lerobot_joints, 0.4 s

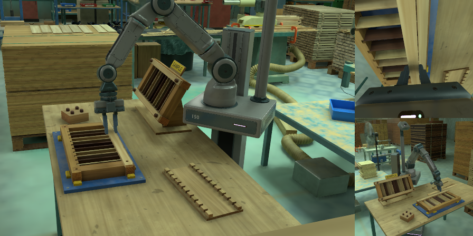R joints 57 42 19 104 4 35 89, 474 -302 132, 18 19 -96, -71 71 1, 25. Torso joints 613. Base. Camera 1730 534 754, -86 -38 -35, -42 91 4
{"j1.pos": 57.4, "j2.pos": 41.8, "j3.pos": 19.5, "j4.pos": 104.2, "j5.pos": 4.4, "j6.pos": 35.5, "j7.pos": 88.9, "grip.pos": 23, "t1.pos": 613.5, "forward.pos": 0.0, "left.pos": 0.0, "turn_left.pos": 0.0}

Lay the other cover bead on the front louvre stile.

{"j1.pos": 60.9, "j2.pos": 50.9, "j3.pos": 18.4, "j4.pos": 84.9, "j5.pos": 1.5, "j6.pos": 47.1, "j7.pos": 85.3, "grip.pos": 0, "t1.pos": 613.5, "forward.pos": 0.0, "left.pos": 0.0, "turn_left.pos": 0.0}
